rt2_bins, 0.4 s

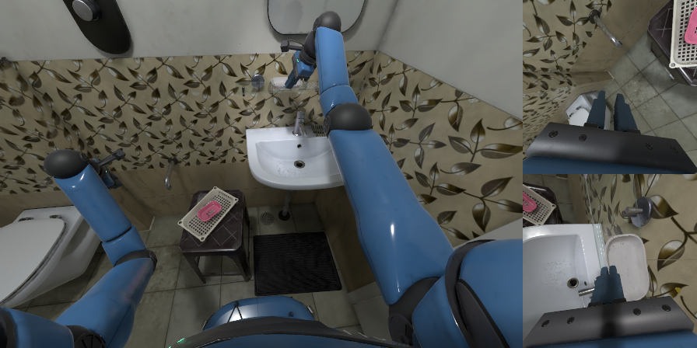R 832 -199 1109, 45 29 -84, 88 1 47, 2. L 568 484 894, 47 22 -85, -69 -51 -51, 19. Head -6 48. Camera 109 -8 1389, 67 -7 -74, -11 -99 0

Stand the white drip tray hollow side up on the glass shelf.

0 125 126 133 128 128 128 203 128 128 128 128 128 128 204 128 128
